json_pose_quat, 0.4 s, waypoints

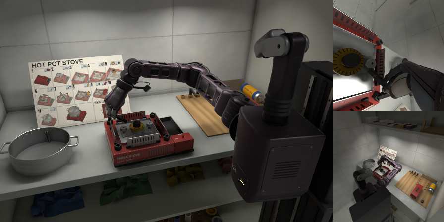R 476 -409 121, 23 -35 -91, 58 80 -16, 1, tips 13 33 104, 21 46 105, 5 47 105, -9 36 47, -18 35 42. Base. Camera 407 556 643, -13 -87 -47, -99 14 1
{"arm": {"position": [0.476, -0.409, 0.121], "rotation": [0.166, 0.285, 0.934, -0.139], "gripper": 0.001, "thumb": [0.013, 0.033, 0.104], "index": [0.021, 0.046, 0.105], "middle": [0.005, 0.047, 0.105], "ring": [-0.009, 0.036, 0.047], "little": [-0.018, 0.035, 0.042]}, "base": [0.000, 0.000, 0.000]}

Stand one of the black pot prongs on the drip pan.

{"arm": {"position": [0.480, -0.424, 0.122], "rotation": [0.116, 0.298, 0.946, -0.050], "gripper": 0.000, "thumb": [0.019, 0.070, 0.080], "index": [0.015, 0.027, 0.094], "middle": [0.003, 0.027, 0.092]}}
